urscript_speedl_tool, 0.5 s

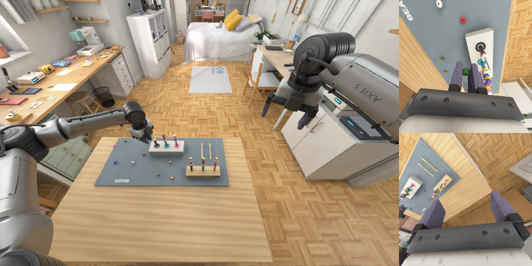R 256 273 309, 0 100 0, 85 0 -53, 94. L -268 528 424, 1 100 0, 41 0 91, 15. Base. Camera 704, 0 75 66, 100 0 0

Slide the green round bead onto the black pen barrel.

speedl(in_tool([0.000, 0.000, 0.000, 0.00, 0.00, 0.00]), a=5) # right
rq_move(0) # right
speedl(in_tool([0.015, 0.086, -0.024, 0.00, 0.01, -0.12]), a=5) # left
rq_move(225) # left
set_base([0.000, 0.000, 0.000])
